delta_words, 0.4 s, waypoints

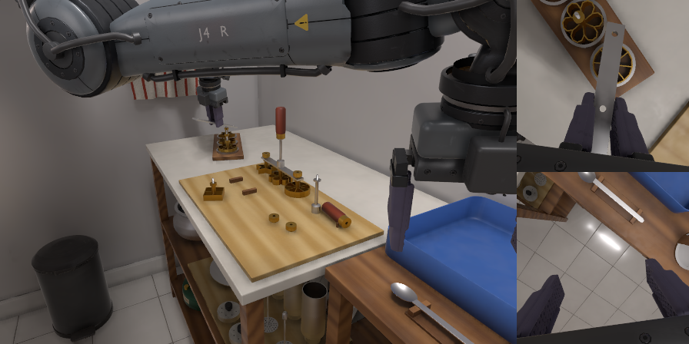R 179 180 266, 9 99 13, 96 -5 -27, 94. L -152 282 1139, 4 97 24, 76 13 -64, 22. Base. Camera 417, -1 38 92, 100 3 0

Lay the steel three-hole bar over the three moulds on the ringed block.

R right 0 L right 13 up 3 away 87 tipaway 12 ccw 32 tipright 8 close 21
